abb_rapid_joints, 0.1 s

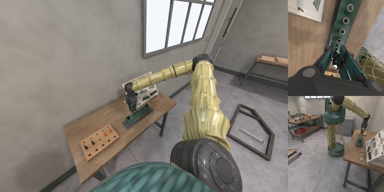R joints 117 64 45 119 -89 -67 -42, 615 -365 967, -1 0 -100, -100 -3 1, 16. Torso joints 752. Base. Camera 114 -58 1610, 57 -51 -64, -66 -75 0
MoveAbsJ [116.8,64.1,45.0,118.6,-89.1,-67.0,-41.8], vmax, fine, tool0;
g_MoveTo 15.6;
Set_torso [751.6];
Set_base [0.0,0.0,0.0];

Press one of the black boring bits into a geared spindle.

g_MoveTo 0.0;
Set_base [0.1,0.0,0.0];
